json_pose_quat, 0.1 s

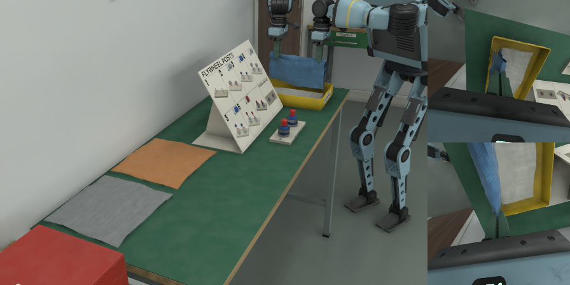R 568 -201 155, 4 1 -100, 88 48 4, 2. L 482 -38 153, 5 3 -100, 88 47 6, 2. Base. Camera 1809 1257 721, -47 -76 -46, -84 54 -4
{"right": {"position": [0.568, -0.201, 0.155], "rotation": [0.015, 0.510, 0.860, 0.016], "gripper": 0.002}, "left": {"position": [0.482, -0.038, 0.153], "rotation": [0.017, 0.514, 0.857, 0.025], "gripper": 0.002}, "base": [0.000, 0.000, 0.000]}

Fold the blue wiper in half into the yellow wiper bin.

{"right": {"gripper": 0.003}, "left": {"gripper": 0.003}}
